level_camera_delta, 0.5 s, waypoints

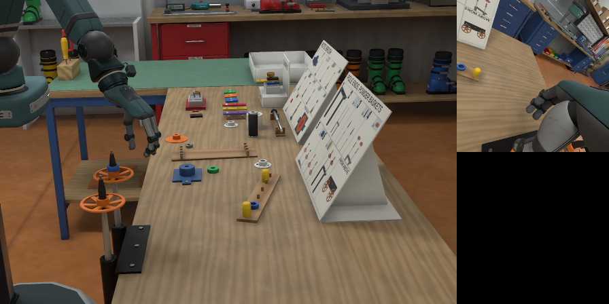R -202 429 1273, -1 100 1, 73 1 -68, 44, tips 15 17 124, 24 76 125, 6 76 126. Base. Camera 631, -1 33 94, 100 2 0

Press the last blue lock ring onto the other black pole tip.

R666569561501474500501t500500500i500500500m500500500 B500500500
